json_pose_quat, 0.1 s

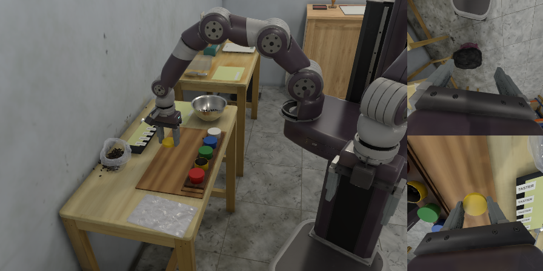R 260 -592 75, 0 -1 -100, 31 -95 1, 52. L 404 90 280, 0 0 -100, 0 100 0, 94. Base. Camera 934 162 755, -63 -55 -55, -63 77 -4
{"right": {"position": [0.260, -0.592, 0.075], "rotation": [0.004, 0.987, 0.158, 0.001], "gripper": 0.052}, "left": {"position": [0.404, 0.090, 0.280], "rotation": [0.001, 0.000, -1.000, -0.001], "gripper": 0.094}, "base": [0.000, 0.000, 0.000]}

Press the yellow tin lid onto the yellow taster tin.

{"right": {"position": [0.250, -0.544, 0.081], "rotation": [-0.001, 0.975, 0.222, 0.000], "gripper": 0.042}}
